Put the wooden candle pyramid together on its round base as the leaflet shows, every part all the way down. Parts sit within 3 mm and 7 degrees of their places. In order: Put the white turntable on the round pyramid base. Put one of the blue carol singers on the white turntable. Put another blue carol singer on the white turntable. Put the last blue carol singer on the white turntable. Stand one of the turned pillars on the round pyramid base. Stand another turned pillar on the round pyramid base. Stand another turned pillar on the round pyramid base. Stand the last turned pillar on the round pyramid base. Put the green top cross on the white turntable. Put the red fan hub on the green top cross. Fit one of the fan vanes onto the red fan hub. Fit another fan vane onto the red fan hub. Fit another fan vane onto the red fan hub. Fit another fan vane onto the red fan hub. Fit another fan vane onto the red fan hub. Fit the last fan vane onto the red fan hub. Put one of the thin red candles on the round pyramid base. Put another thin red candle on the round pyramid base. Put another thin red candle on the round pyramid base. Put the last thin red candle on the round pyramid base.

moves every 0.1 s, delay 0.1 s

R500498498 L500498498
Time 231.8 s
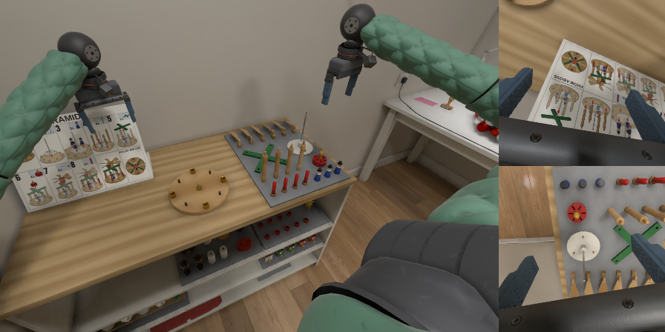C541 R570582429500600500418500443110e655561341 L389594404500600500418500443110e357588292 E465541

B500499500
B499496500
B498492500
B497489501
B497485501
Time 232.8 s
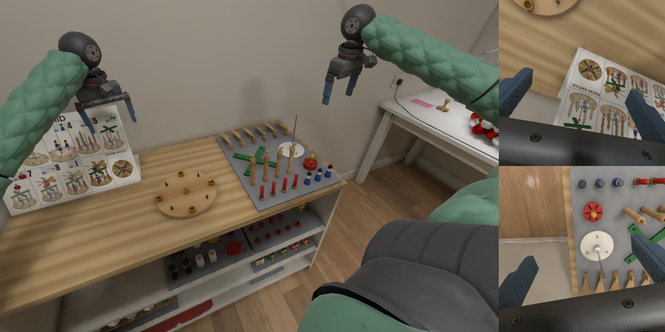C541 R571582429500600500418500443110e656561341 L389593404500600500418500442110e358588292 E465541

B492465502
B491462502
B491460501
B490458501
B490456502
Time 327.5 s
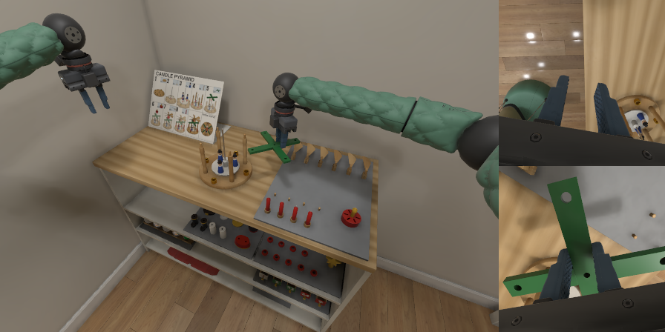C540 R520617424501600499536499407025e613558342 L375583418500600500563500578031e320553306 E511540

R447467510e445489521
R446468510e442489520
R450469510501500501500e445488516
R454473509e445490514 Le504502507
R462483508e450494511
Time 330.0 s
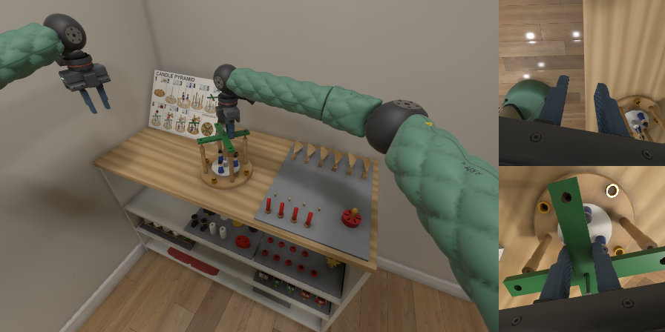C540 R478619434500600500536500407025e577559352 L376583418500600500563500578031e321553306 E511540

R501508498
R501508499
R501507499
R501503498
R501500498
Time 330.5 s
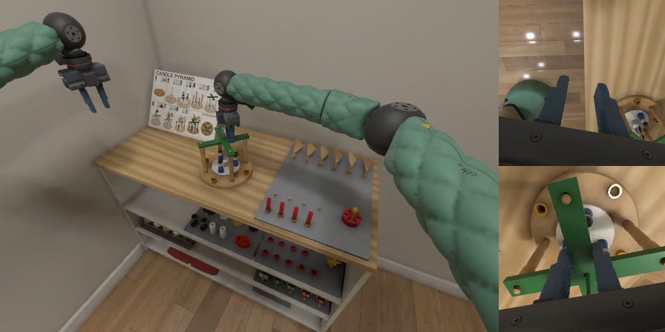C540 R478623434500600500536500407025e577562352 L376583418500600500563500578031e321553306 E511540

hold
hold
R501499499500500500515
hold
hold
hold
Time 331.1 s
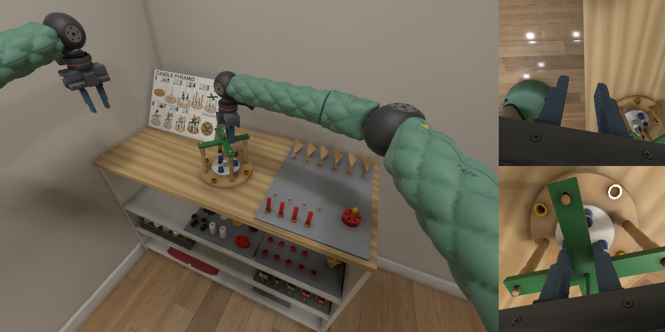C540 R478623434500600500536500407040e576562352 L376583418500600500563500578031e321553306 E511540

R501494498
R501485498
R505475496
R511467491500500501500
R524471484499500502540e521491497
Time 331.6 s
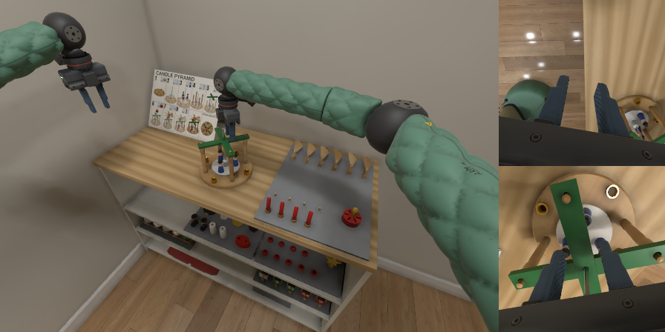C540 R480617433500600500536500407040e580558351 L376583418500600500563500578031e321553306 E511540

R537486475498500504500e539502492
R547501469498500505500e551513487
R551510466498500505500e554518483
R553515464498500505500e555521479
R552515464498500505500e553519476
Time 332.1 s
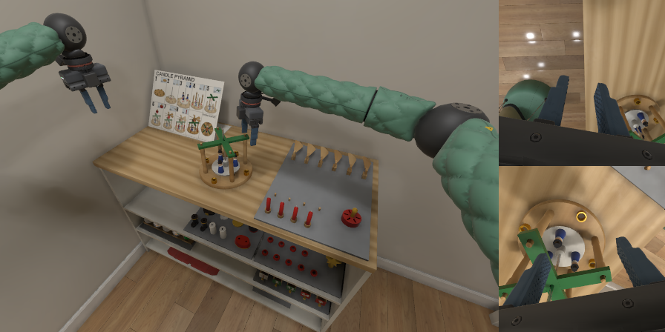C540 R501614418493600498536500407080e611562342 L376583418500600500563500578031e320553306 E511540

R553516464497500505500e553519472
R553515464497500505500e551518469
R553515464497500505500
R554515464498500505500
R554516463498500505500
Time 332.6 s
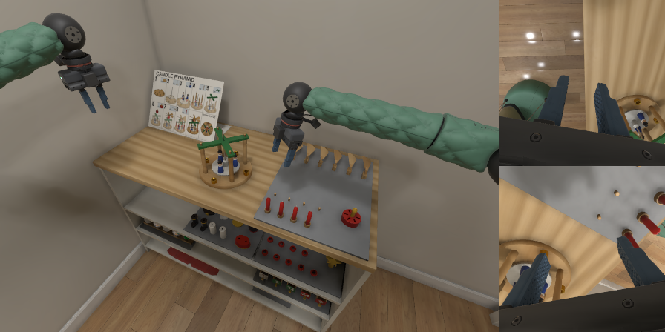C540 R530623400483598494536500407080e643570323 L375583418500600500563500578031e320553306 E511540

R553515464497500505500e543512459
R553515464497500505500e540510457
R552515464498500505500e538511454
R553515464498500504500e535510453
R552514466498500504500e532507453
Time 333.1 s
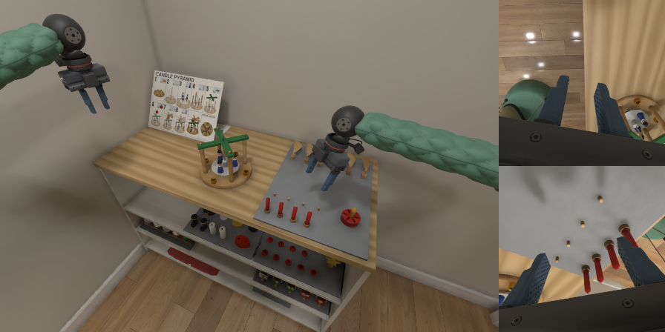C540 R558632381474596491536501407080e667575296 L375583418500600500563500578031e320553306 E511540

R547513469498500504500e527503457
R541514472498500504500
R531515479
R521519486499500501500
R511519492
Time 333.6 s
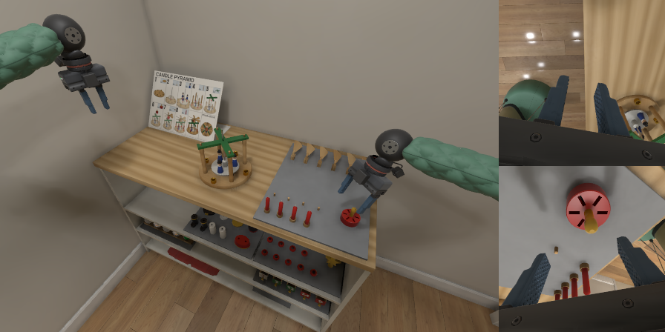C540 R579640367468594488535500406080e678577276 L374583419500600500563500578031e319553307 E511540

R506515496
R503509498
hold
hold
hold
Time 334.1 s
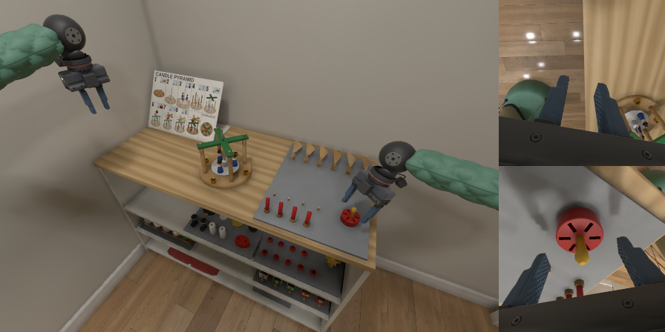C540 R582646366468594488535500406080e678579274 L374583419500600500563500578031e319553307 E511540

hold
R500505499
R500511499
R500514499
R500515499500500501500
R501514499
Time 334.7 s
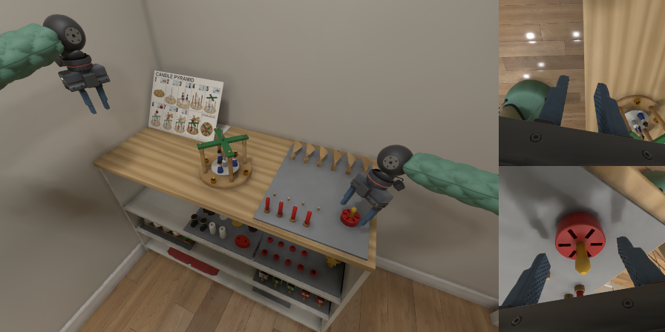C540 R581651366468594488536500407080e678582274 L375583419500600500563500578031e319553307 E511540

R501510499e496504506
R500506498e497501506
R500503499501500500460
R500501499501500500460
R501499499500500500460
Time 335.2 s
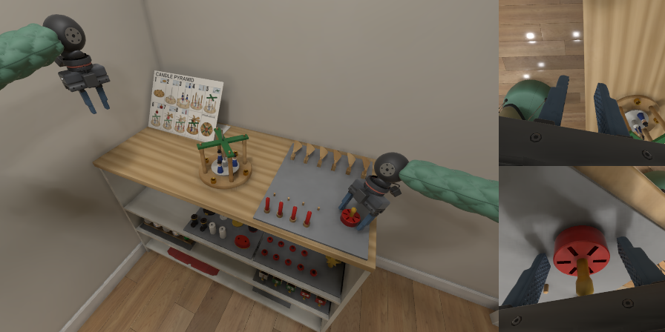C540 R581656366468594488535500406080e677582275 L374583419500600500563500578031e319553307 E511540

R501498499500500500460
R500499499500500500460
R500499499500500500490
R500497499500500500490
R499490500500500500490
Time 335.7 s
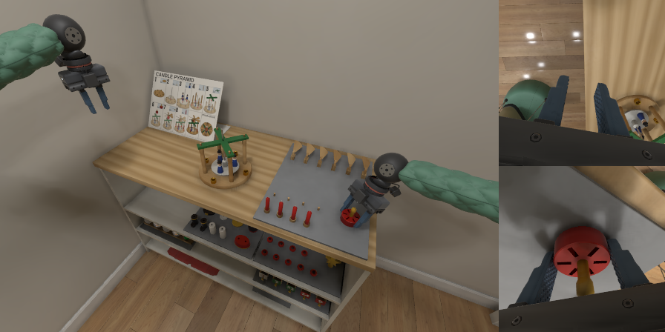C540 R581656365468594488535500406059e677582275 L374583419500600500563500578031e319553307 E511540

R495483503
R482477510
R467475518
R456474526e474498547
R451473530
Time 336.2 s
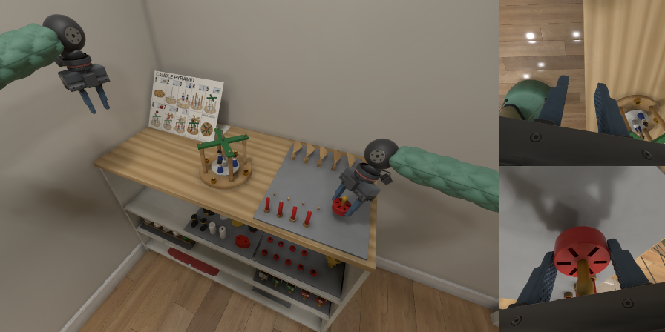C540 R567644374468594488536500407059e671580288 L374583419500600500563500578031e319553307 E511540

R450473529
R449473529
R450473529e460495549
R450473529e458491548
R448472530501499500500e454493547
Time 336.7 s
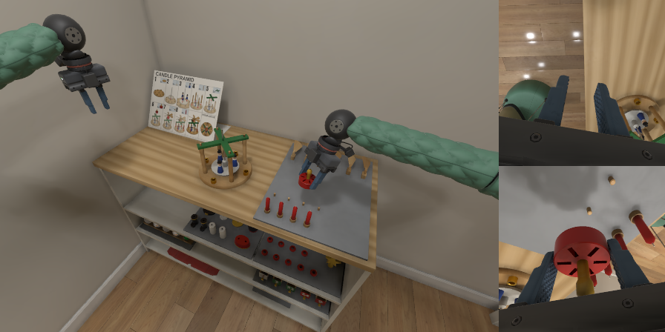C540 R540630390468594487536499407059e652577313 L375583419500600500563500578031e320553306 E511540

R449473529e452494544
R448472530e450491542
R449473530e449489539
R449473529e446490537
R449472529e443489535
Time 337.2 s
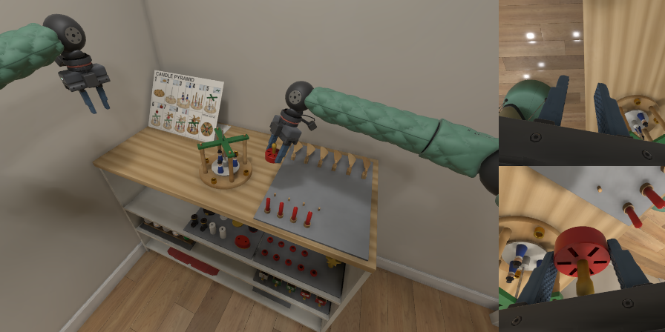C540 R511617407468594487537499407059e627571333 L375583418500600500563500578031e320553306 E511540

R449472529e441489532
R450472530e438487530
R451474529e439487525
R453474527e437487523
R460479523e442490518
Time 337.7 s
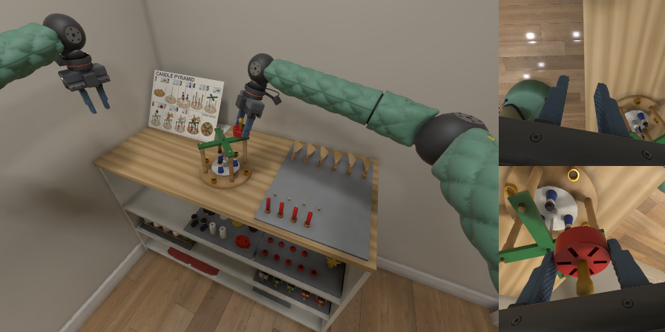C540 R484603423468594487537499407059e598562347 L375583418500600500563500578031e320553306 E511540

R466485520e447492514
R475497515e458498509
R484509509
R493513504
R499510501
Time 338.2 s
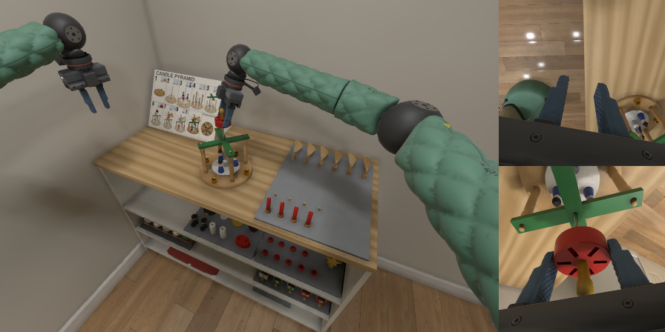C540 R471603431468594487536500407059e583561351 L376583418500600500563500578031e321553306 E511540

R501505499
hold
hold
hold
R501500499
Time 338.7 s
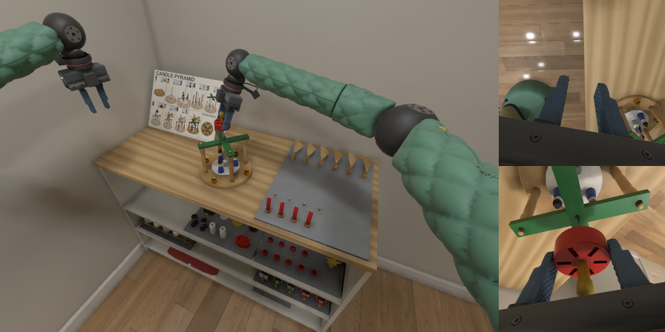C540 R471605431468594488536500407059e582562351 L376583418500600500563500578031e321553306 E511540

R501503499
R501504498
R501504498
R501506499
R500509499
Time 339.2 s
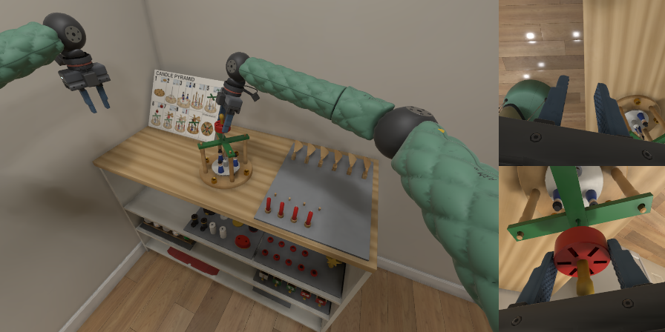C540 R471608431468594488536500407059e582564351 L376583418500600500563500578031e321553306 E511540

R500509498
R501506498
hold
hold
R501500499500500500517
hold
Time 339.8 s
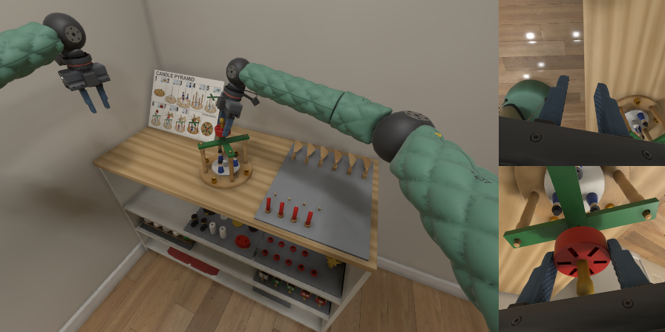C540 R471611431468594488536500407059e582566351 L376583418500600500563500578031e321553306 E511540

hold
hold
hold
hold
R502494498
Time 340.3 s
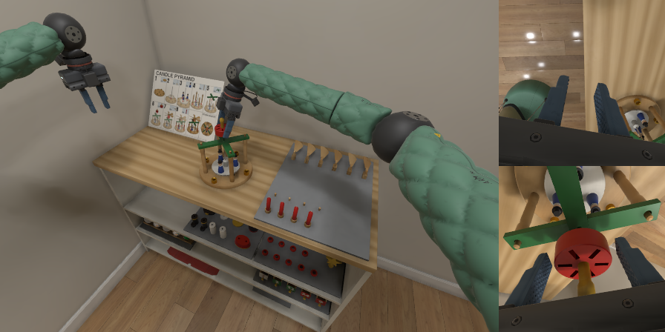C540 R471611431468594488536500407076e582566351 L376583418500600500563500578031e321553306 E511540

R503486499
R505478500e490489503
R508473500500499500500e493485502
R516478502501496498460
R528493505503492494460
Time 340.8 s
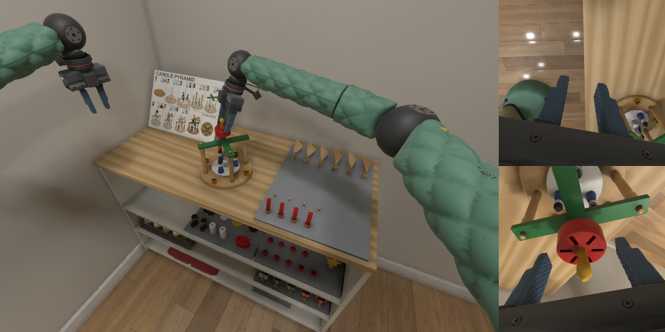C540 R474603432469594487538500407076e584559351 L376583418500600500563500578031e321553306 E511540

R540509508505488490460
R552522511507485488460
R558529513508483487472e511500497
R560531514509482487500e511500498
R560530515510482488500e516503495
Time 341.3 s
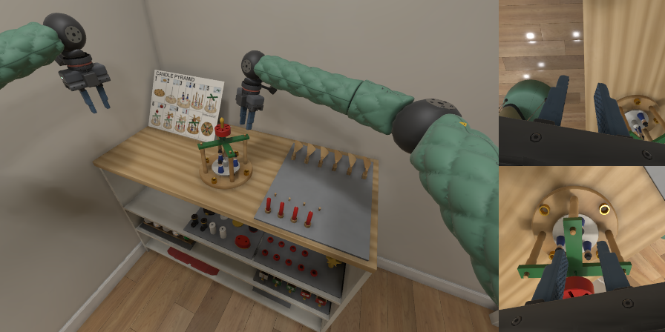C540 R499612438491599494561500421025e594557348 L376582418500600500563500578031e321552306 E511540

R558530514511482489500e519505494
R558531514512483489500
R558530516513483490500
R553527515512484492500
R549526513511486493500e519510491
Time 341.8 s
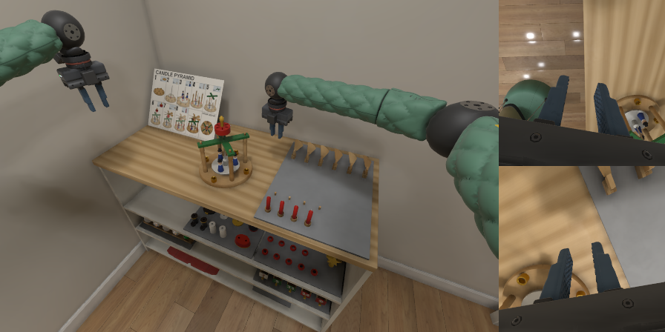C540 R531629447510598515584500445025e611559342 L375581418500600500563500578031e320552306 E511540

R540522510509488495500 Le503499508
R530517507506492497500
R520517504503496498500
R510510503
R504508500501500500500
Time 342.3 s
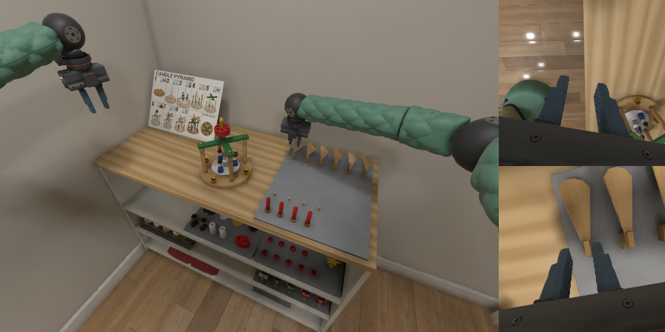C540 R547641452513595528591500459025e619564339 L375583418500600500563500578031e320553306 E511540

hold
R501498498
hold
hold
R500503499
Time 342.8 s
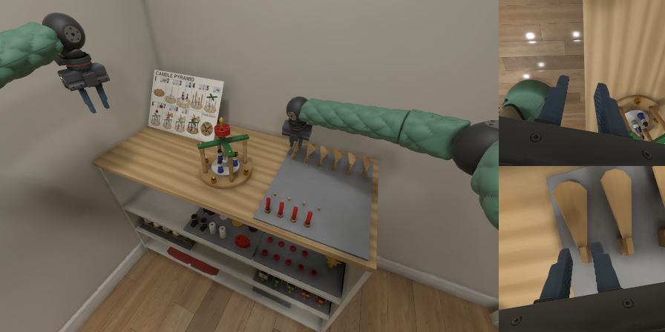C540 R548643452513595529591500459025e619564338 L375583418500600500563500578031e320553306 E511540

R500509499
R501511498
R501509498e489506505
R501507498e489505505
R501503499501500500476e490508504
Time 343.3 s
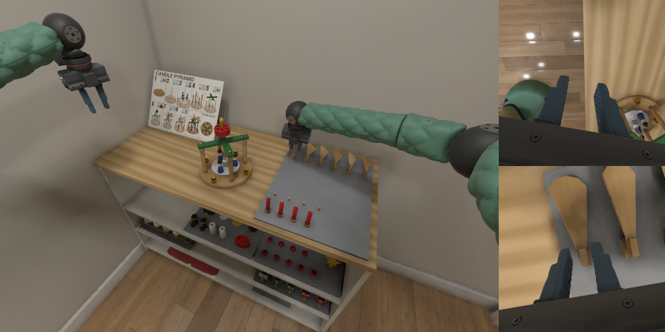C540 R548648452513595529591500459025e618566339 L375583418500600500563500578031e320553306 E511540

R501501499e490509504
R501499499500500500500e490507504
Re490504505
hold
hold
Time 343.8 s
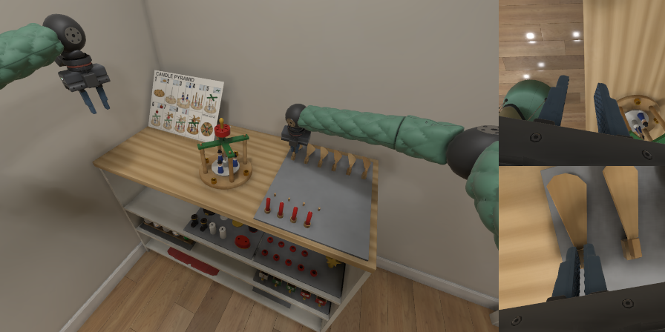C540 R548648452513595529591500459007e618566339 L375582418500600500563500578031e320553306 E511540

R501497499
R501490499
R500480499
R496469497
R490463495499502500500
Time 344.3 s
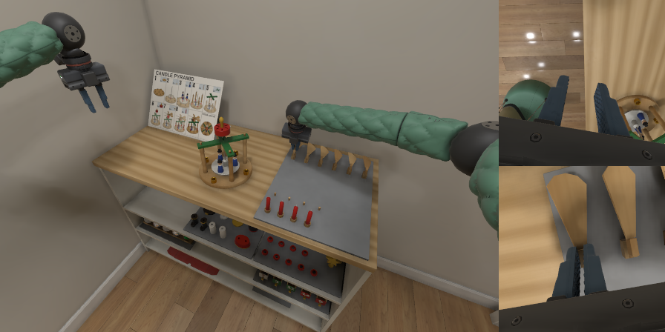C540 R548643452513595529591500459007e619563338 L375582418500600500563500578031e320553306 E511540

R475460493498506501500
R460459490497509501500e467485516
R450460488497511501500e461485517
R448463487497511502500e459487517
R448464486497511503500e457489517
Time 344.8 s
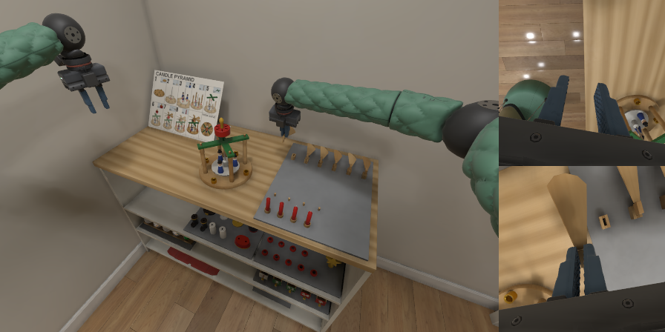C540 R528623448515596524584500446007e607553344 L375583418500600500563500578031e320553306 E511540

R448463486497512503500e455488515 Le505501508
R447463486497512502500
R447464486497511502500
R448464487497511503500
R454469488497510503500
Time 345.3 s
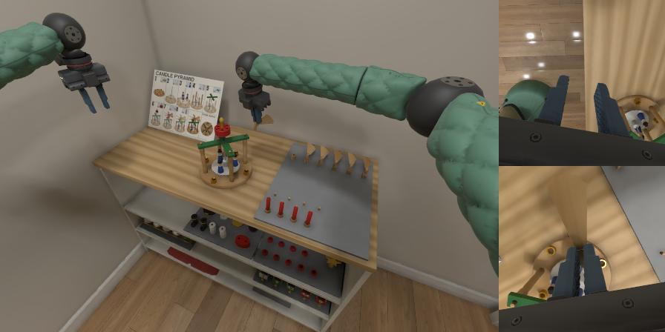C540 R499603441515598515571500429007e587545350 L375583418500600500563500578031e321553306 E511540

R460473489498509502500e456492507
R467480491499507502500e462494505
R475493493499505502500e470503503
R484506494499504501500
R491511497
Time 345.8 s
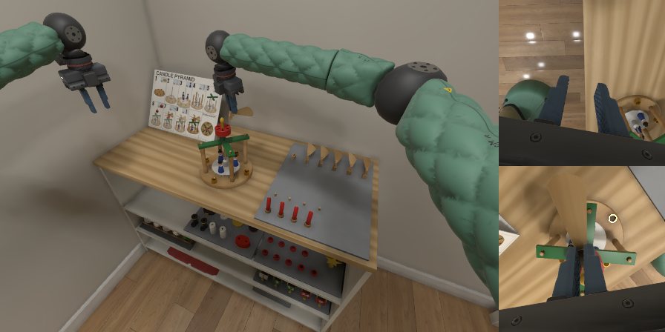C540 R481595437513599509560500420007e574543352 L376583418500600500563500578031e321553306 E511540

R497510498
R501505498
hold
hold
hold
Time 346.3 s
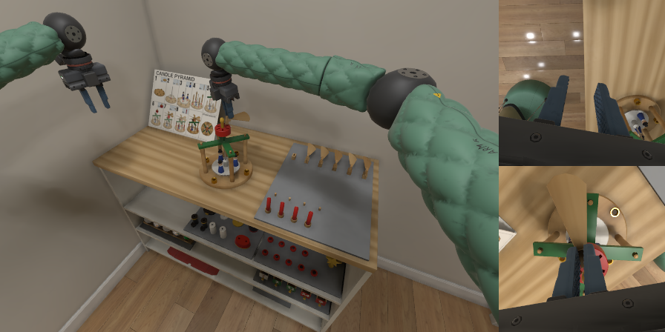C540 R479598436513599509559500419007e573544352 L376583418500600500563500578031e321553306 E511540

R500500499
R500502499501500501500
R500502499
R502501499
R503501499
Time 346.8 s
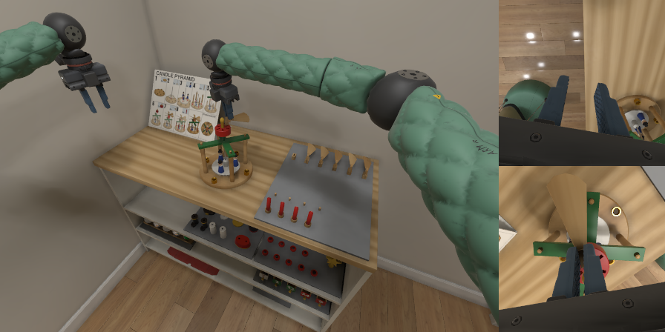C540 R479600436512599510559501419007e573545352 L376583418500600500563500578031e321553306 E511540

R502501499501500499500
R500501498504500494500
R498501497508500489500
R497503496509501488500
R497504496508501489500
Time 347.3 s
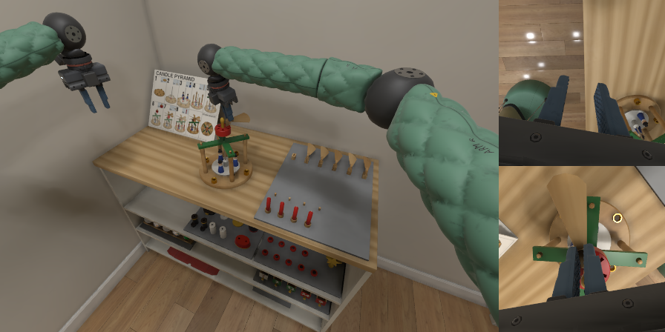C540 R478602436523596517559501419007e569543352 L376583418500600500563500578031e321553306 E511540

R500501498505500494500
hold
R502499499500500500500
R501499498
hold
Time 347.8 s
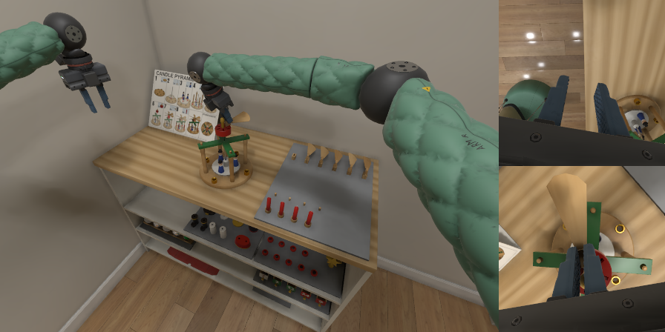C540 R478603436530593523559501419007e568541352 L376583418500600500563500578031e321553306 E511540

hold
R501499499500500500510
R501499499500500500507
hold
hold
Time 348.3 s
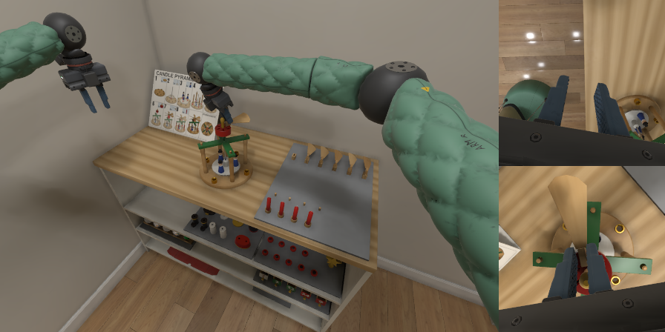C540 R478603436530593523559500419014e568542353 L376583418500600500563500578031e321553306 E511540

R501497498
R501490498
R502482498e490494500
R509477499500499500500e497491499
R518478501500498500510e505495499
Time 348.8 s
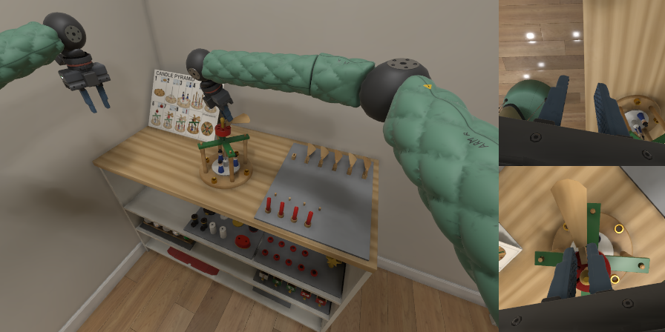C540 R478598436530593523559500419014e569537352 L376583418500600500563500578031e321553306 E511540

R532493503500495501500e519503499
R543510504499493501500e530509497
R552520505499492501500
R557524506499490501500
R557525506499490501500
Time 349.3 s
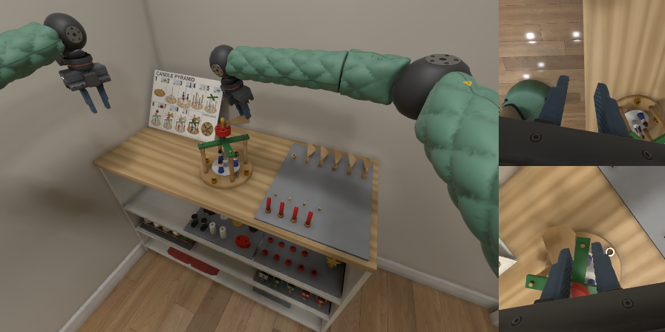C540 R500601438526593525568501427024e591541349 L376583418500600500563500578031e321553306 E511540

R558525505499490501500e539516490
R558525505499490501500
R559524506499490500500
R557525505499490500500
R558526506499490501500e532520486
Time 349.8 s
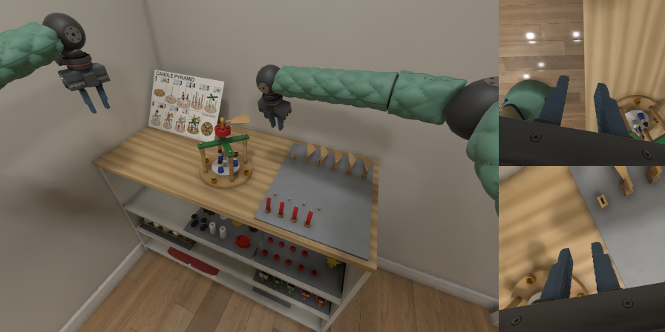C540 R531616442520594528581500441024e615548341 L375583418500600500563500578031e320553306 E511540

R557525506499490501500e529517486 Le504503508
R553525505500490501500e524516487
R543529503500492500500
R532529503500493500500
R519530500
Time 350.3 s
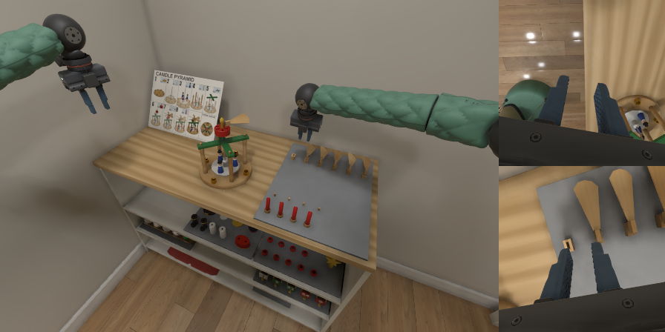C540 R557632446514595529590500457024e630557332 L375583418500600500563500578031e320553306 E511540

R511525500500498500500
R504518499
R502512499500500500500
R501504499
hold
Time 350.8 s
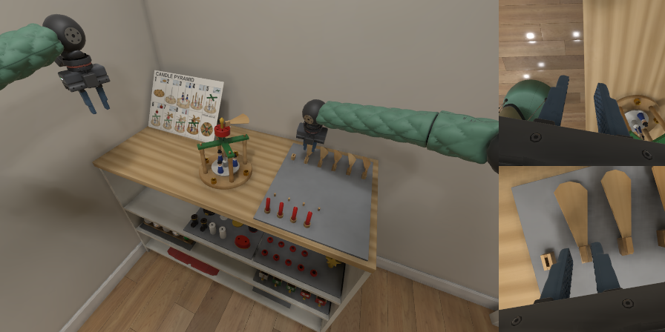C540 R562643446513595529591500459024e631562332 L375583418500600500563500578031e320553306 E511540

hold
R500504499
R500509499
R500511499
R501509499
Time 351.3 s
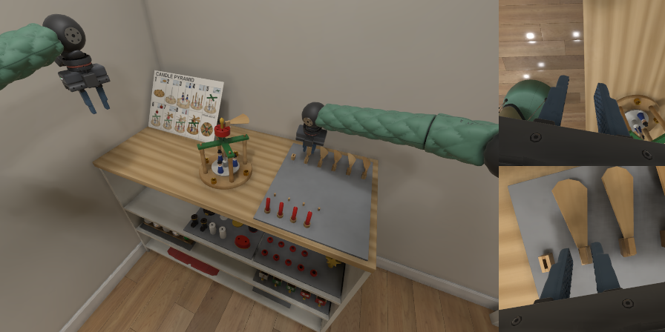C540 R561646446513595529591500459024e630564332 L375583418500600500563500578031e320553306 E511540

R501506499
R501503498500500500476
hold
hold
hold
